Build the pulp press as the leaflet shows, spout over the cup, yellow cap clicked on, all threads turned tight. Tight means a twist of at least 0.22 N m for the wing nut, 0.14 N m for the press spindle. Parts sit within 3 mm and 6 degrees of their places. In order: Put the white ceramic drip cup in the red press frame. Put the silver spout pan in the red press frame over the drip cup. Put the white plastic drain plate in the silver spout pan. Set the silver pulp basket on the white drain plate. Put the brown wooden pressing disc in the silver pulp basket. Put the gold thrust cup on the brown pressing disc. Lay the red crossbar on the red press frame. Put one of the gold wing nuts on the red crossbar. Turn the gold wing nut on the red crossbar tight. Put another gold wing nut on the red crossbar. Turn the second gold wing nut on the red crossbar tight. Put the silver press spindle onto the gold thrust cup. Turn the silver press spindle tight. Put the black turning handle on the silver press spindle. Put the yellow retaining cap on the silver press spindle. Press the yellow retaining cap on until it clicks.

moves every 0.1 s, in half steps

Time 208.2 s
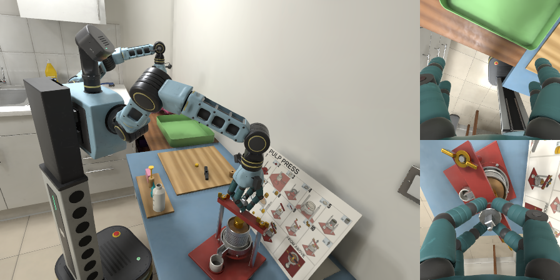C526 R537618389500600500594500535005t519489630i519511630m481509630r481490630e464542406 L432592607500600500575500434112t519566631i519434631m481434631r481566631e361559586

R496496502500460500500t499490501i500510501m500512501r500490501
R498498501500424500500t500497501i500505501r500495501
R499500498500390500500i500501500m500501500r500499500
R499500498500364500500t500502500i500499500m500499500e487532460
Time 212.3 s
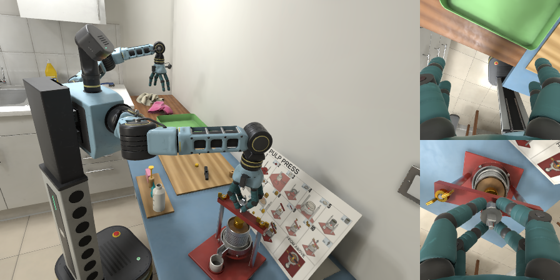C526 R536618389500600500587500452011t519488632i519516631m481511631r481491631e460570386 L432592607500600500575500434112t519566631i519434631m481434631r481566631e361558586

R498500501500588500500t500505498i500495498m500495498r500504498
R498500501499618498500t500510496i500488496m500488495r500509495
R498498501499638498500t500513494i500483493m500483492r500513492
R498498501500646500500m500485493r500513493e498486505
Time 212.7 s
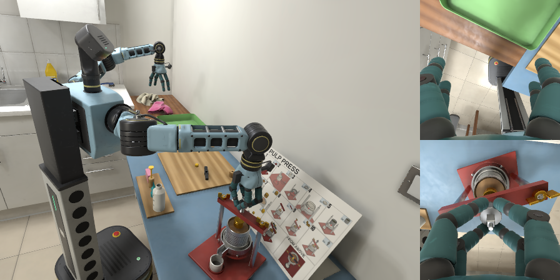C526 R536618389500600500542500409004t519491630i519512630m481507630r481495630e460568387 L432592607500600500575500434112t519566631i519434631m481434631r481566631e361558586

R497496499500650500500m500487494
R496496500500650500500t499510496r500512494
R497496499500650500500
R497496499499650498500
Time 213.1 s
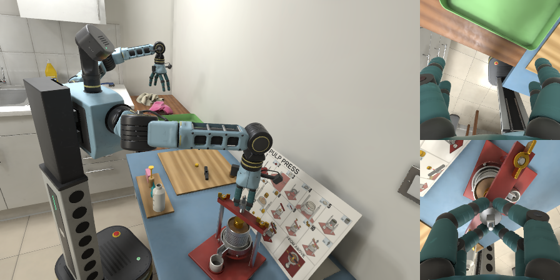C526 R537618390500600500473500404003t519492630i519511630m481507630r481495630e460565388 L432592607500600500575500434112t519566631i519434631m481434631r481566631e361558586

R497496499498652501500e500482509
R497496499498652501500
R497496499500652500500
R496496500500652500500
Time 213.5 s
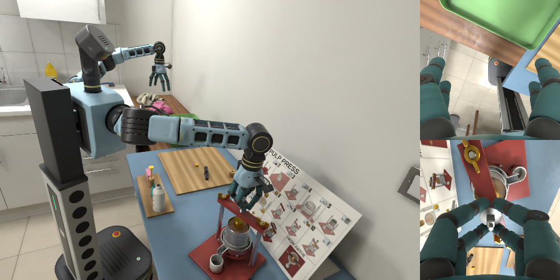C526 R537618390500600500408500462003t519492630i519511630m481507630r481495630e460562389 L432592607500600500575500434112t519566631i519434631m481434631r481566631e361558586

R496496500499652498500
R495496498500650500500
R496496500500650500500
R495496498500650500500e506474517
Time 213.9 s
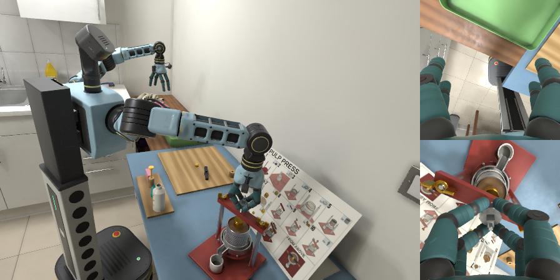C526 R537618389500600500408500540003t519492630i519511630m481507630r481495630e460557391 L432592607500600500575500434112t519566631i519434631m481434631r481566631e361558586

R495496498500652500500
R495496498500652500500
R495496498500652500500
R496496500500650500500
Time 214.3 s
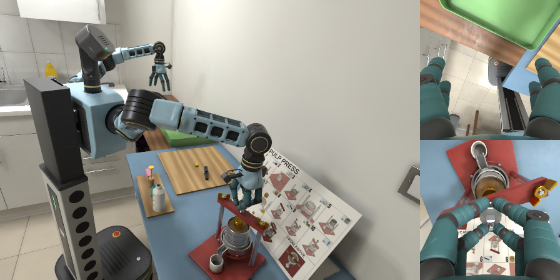C526 R537618389501600500465500594002t519492630i519511630m481507630r481495630e460553394 L432592607500600500575500434112t519566631i519434631m481434631r481566631e361558586

R496496500500650500500e511472526
R494496501500650500500
R494496501500652500500
R494496501500652500500
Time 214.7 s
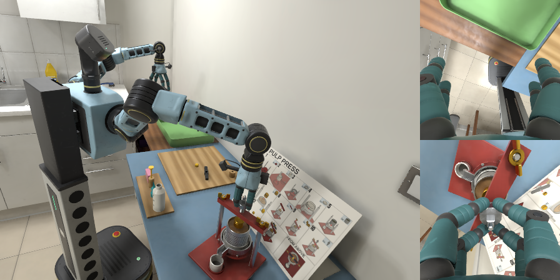C526 R537619389500600500544500590002t519492630i519511630m481507630r481495630e462548399 L432592607500600500575500434112t519566631i519434631m481434631r481566631e361559586

R494496501500652500500
R494496501500644500500e516474532
R496496500500606500500
hold
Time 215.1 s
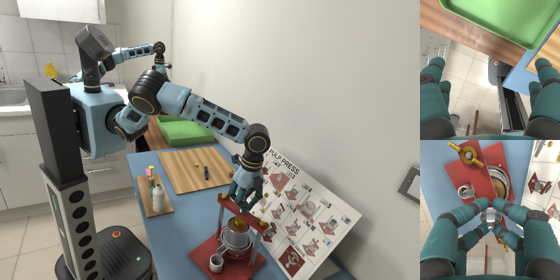C526 R537619389500600499592501540002t519492630i519511630m481507630r481495630e464543404 L432592607500600500575500434112t519566631i519434631m481434631r481566631e361558586

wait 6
Rt499509496i501487494m501487494r501511494
R496494502
hold
R496494502500502500500
hold
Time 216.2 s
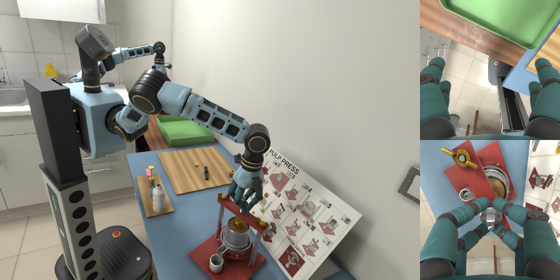C526 R537619389500600500594500535002t519492630i519511630m481507630r481495630e464543404 L432592607500600500575500434112t519566631i519434631m481434631r481566631e361558586

hold
hold
Rt499507497i501490496m501490496r501509496
R496494500502498499500t500502499i500497499m500497499r500503499
R496494500502494499500t500499500i500501500m500501500r500499500
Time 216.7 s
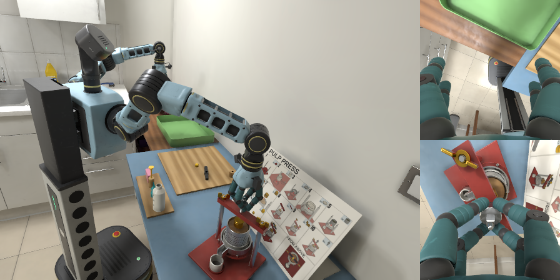C526 R537618389500600500594500534004t519491631i519512630m481508630r481494630e464543404 L432592607500600500575500434112t519566631i519434631m481434631r481566631e361558586

R496496500500490500500t500497500i500503500m500503500r500497500
R496496502499478498500t500495500i500505500m500505500r500495500
R496496502499462498500t499491500i500508500m500510500r500488500
R496498502500426500500t499492500i500509500m500510500r500487500
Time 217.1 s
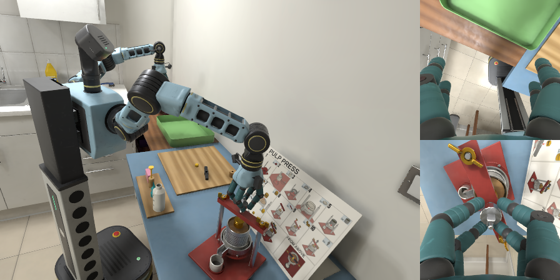C526 R537618389500600500589500546018t519484631i519518631m481514630r481486630e464543404 L432592607500600500575500434112t519566631i519434631m481434631r481566631e361558586

R496498500500392500500t499496500i500503500m500509500
R497498499500364500500i500498500m500503500r500497500
R497498499500352500500
R498498501500348500500m500498501r500502501
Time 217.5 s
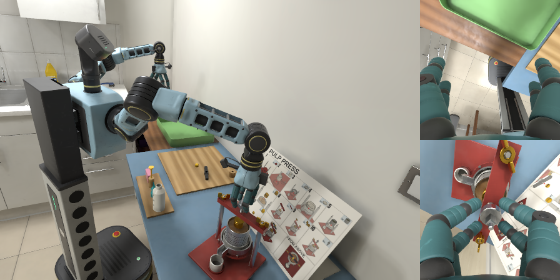C526 R536618389500600500539500592020t518482631i519519631m481519630r481481630e462547399 L432592607500600500575500434112t519566631i519434631m481434631r481566631e361558586

R498498501500346500500
R498500501500346500500e493540468
R497498499500346500500
R497498499500346500500
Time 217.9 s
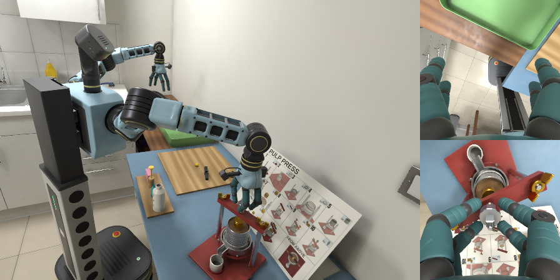C526 R537618389500600500459500591020t518482631i519518631m481518631r481482631e461552395 L432592607500600500575500434112t519566631i519434631m481434631r481566631e361558586

R497498499500346500500
R498498501500346500500
R496498502500346500500
R496498502500346500500
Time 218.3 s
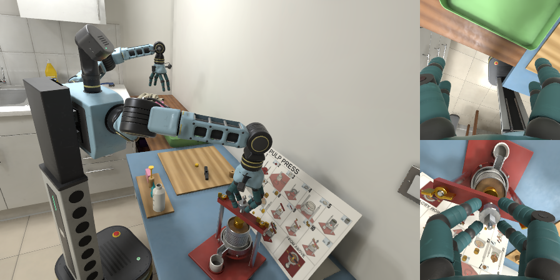C526 R537618389500600500405500532020t518482631i519518631m481518631r481482631e460557391 L432592607500600500575500434112t519566631i519434631m481434631r481566631e361558586

R497498499500346500500
R497500499500346500500
R497500499500346500500e502532486
R498498501502346499500
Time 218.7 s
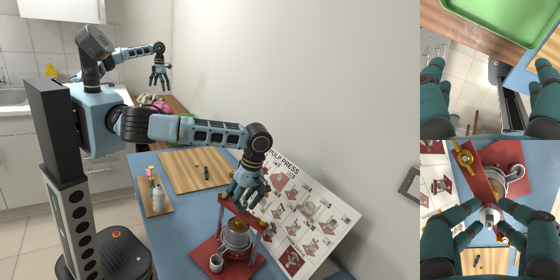C526 R537618389499600500408500461020t518482631i519518631m481518631r481482631e460561389 L432592607500600500575500434112t519566631i519434631m481434631r481566631e361558586

R498498501502346499500
R498498501500346500500
R497498499500346500500
R496498500500346500500
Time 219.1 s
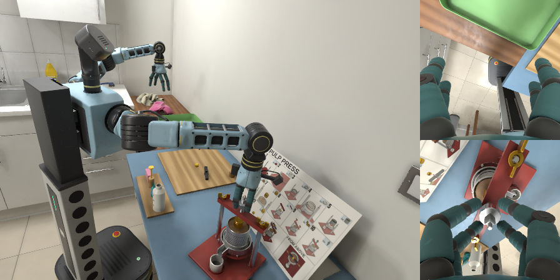C526 R537618389499600500475500403020t518482631i519518631m481518631r481482631e460565388 L432592607500600500575500434112t519566631i519434631m481434631r481566631e361558586

R496498500502346499500
R496498502502346499500e503524492
R498498501502346499500
R497498499500346500500
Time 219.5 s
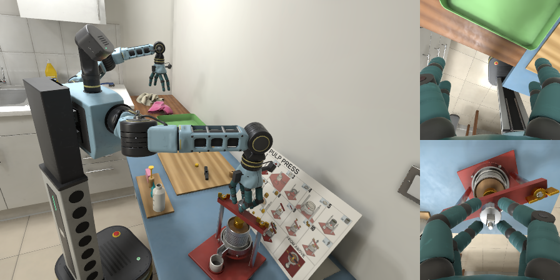C526 R537618389500600500554500416020t518482631i519518631m481518631r481482631e460568387 L432592607500600500575500434112t519566631i519434631m481434631r481566631e361558586

R497498499500354500500
R497498499500392500500
R498498501500436500500
hold
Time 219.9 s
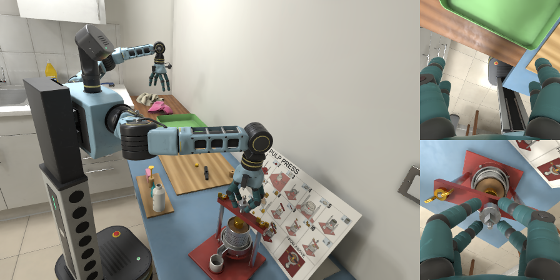C526 R537618389500600500591500458020t518482631i519518631m481518631r481482631e460570386 L432592607500600500575500434112t519566631i519434631m481434631r481566631e361558586

hold
hold
hold
Rt500504501i500496501m500494500r500506500
hold
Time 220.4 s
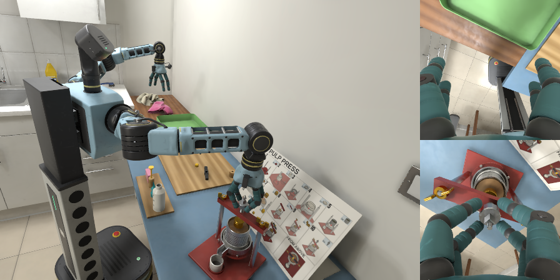C526 R537618389500600500592500460016t518484631i519516631m481515631r481485631e461570386 L432592607500600500575500434112t519566631i519434631m481434631r481566631e361558586

Rt500505500i500496500m500494499r500506499
R496498500500502500500t500506500i500494500m500494500r500506500
R496498500500508500500t500506500i500494500m500494500r500506500
R496498500500516500500t500505500i500495500m500500499r500500499
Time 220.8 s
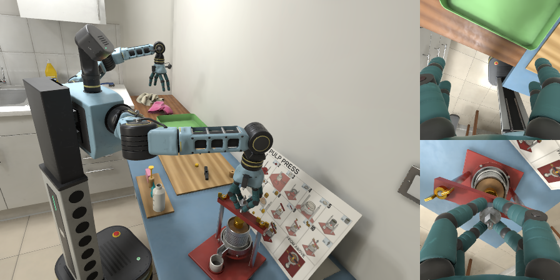C526 R537618389500600500591500459006t518489632i519512632m481511632r481489632e461570386 L432592607500600500575500434112t519566631i519434631m481434631r481566631e361558586

R497498499500534500500t500502499i500497499m500496499r500503499
R497500499500556500500t500506497i500491496m500489495r500509496
R497500499499590498500t500508496i500488494m500485494r500513495e501496502
R497498499499618498500i500490495m500487494
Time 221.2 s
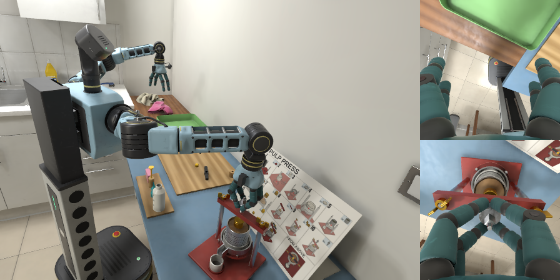C526 R537618389500600500573500432000t519492630i519508630m481508631r481492631e461569386 L432592607500600500575500434112t519566631i519434631m481434631r481566631e361558586

R496498500499638498500t500507497i500490495m500488495r500512495
R496498500500646500500t500508497i500488495m500487494r500513494
R496498500500650500500t499508496i500487494m500485493r500514493
R497496499500652500500t499508496i500486493r500515492e501484506
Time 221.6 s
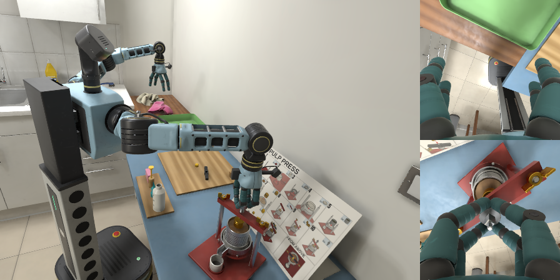C526 R537618389499600500505500400000t519493630i519508630m481507630r481492630e460567387 L432592607500600500575500434112t519566631i519434631m481434631r481566631e361559586

R497496499499652498500t499508496m500485493r500515493
R498496501499652498500
R496496500499652498500
R496496500500652500500
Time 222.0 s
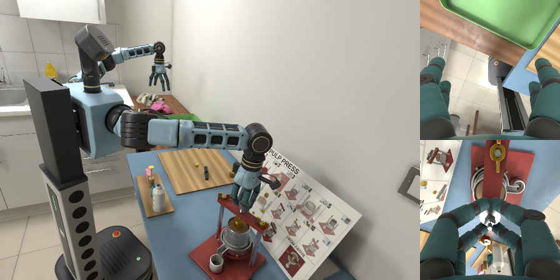C526 R537618389500600500439500421000t519494630i519507630m481507630r481493630e460564388 L432592607500600500575500434112t519566631i519434631m481434631r481566631e361558586

R497496499500652500500e500480509
R497496499500652500500
R497496499498652501500
R496496500498650501500
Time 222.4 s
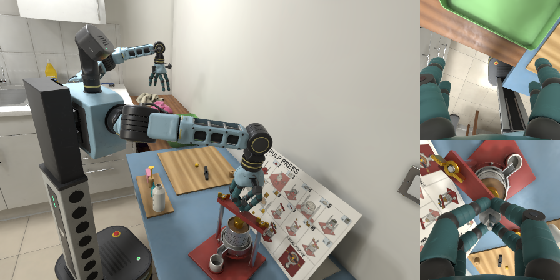C526 R537618389500600501400500500000t519494630i519507630m481507630r481493630e460560390 L432592607500600500575500434112t519566631i519434631m481434631r481566631e361558586

R497496499498650501500
R496498500499652498500
R496498500499652498500e504474516
R496496500500652500500
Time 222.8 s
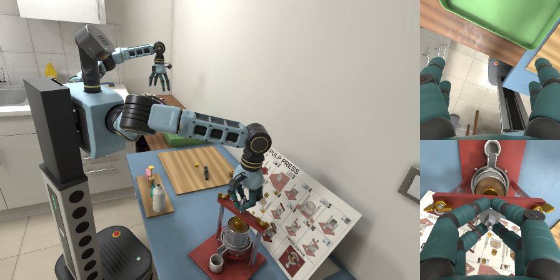C526 R537619389501600500431500572000t519494630i519507630m481507630r481493630e460556392 L432592607500600500575500434112t519566631i519434631m481434631r481566631e361558586

R497496499500652500500
R497496499500652500500
R496496500498652501500
R496496500500652500500
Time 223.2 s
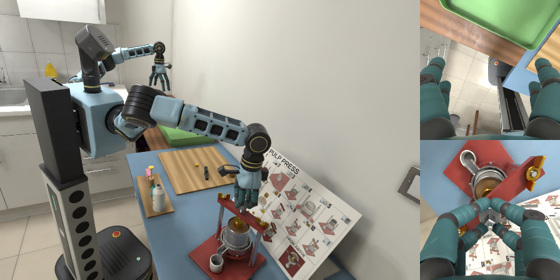C526 R537619389501600500495500600000t519494630i519507630m481507630r481493630e461551396 L432592607500600500575500434112t519566631i519434631m481434631r481566631e361558586

R496496500500652500500e513472527
R496496500500650500500
R496496500500650500500
R496496500500644500500
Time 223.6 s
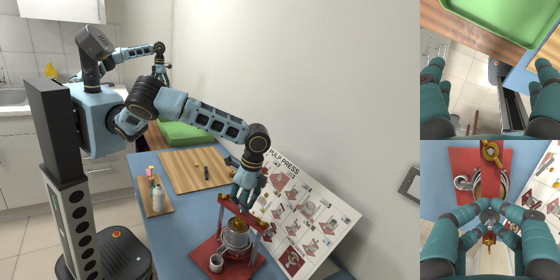C526 R537619389500600500575500566000t519494630i519507630m481507630r481493630e462546400 L432592607500600500575500434112t519566631i519434631m481434631r481566631e361558586

R496496500500608500500
hold
hold
hold
